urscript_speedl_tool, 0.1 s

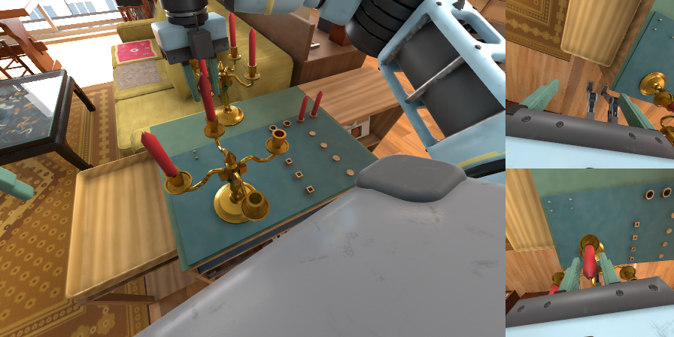R -100 220 361, 2 100 -4, 84 0 54, 34. L -369 223 93, 0 100 0, 85 0 53, 110. Base. Head -32 54. Camera 528, 0 81 59, 100 0 0

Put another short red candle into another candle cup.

speedl(in_tool([-0.003, 0.003, -0.127, 0.00, 0.00, 0.00]), a=5) # right
rq_move(177) # right
speedl(in_tool([0.000, 0.000, 0.000, 0.00, 0.00, 0.00]), a=5) # left
rq_move(0) # left
set_base([0.000, 0.000, 0.00])
set_head([0.00, 0.00])
